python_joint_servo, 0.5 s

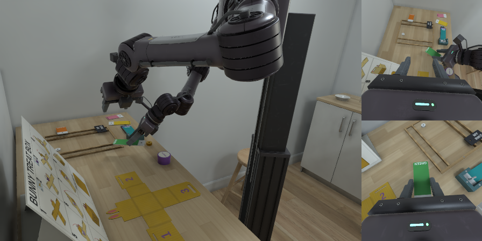R joints 23 19 -86 93 44 -65 -137, 438 19 901, 66 3 -75, 4 -100 0, 44. L joints 29 78 -47 125 -38 -4 -112, 451 168 1091, 41 -58 -71, -82 -58 0, 59. Torso joints 895. Base. Camera 210 958 1379, 3 -93 -38, -100 -6 5
right.servo_j([0.401, 0.336, -1.499, 1.632, 0.763, -1.130, -2.393])
right.gripper.move(0.044)
left.servo_j([0.515, 1.362, -0.824, 2.184, -0.667, -0.066, -1.961])
left.gripper.move(0.059)
torso.move(0.895)
base.move(0.000, 0.000, 0.000)

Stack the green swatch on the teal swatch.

right.servo_j([0.403, 0.338, -1.503, 1.636, 0.769, -1.131, -2.394])
right.gripper.move(0.032)
left.servo_j([0.514, 1.363, -0.824, 2.187, -0.667, -0.069, -1.960])
base.move(0.012, 0.053, -0.236)
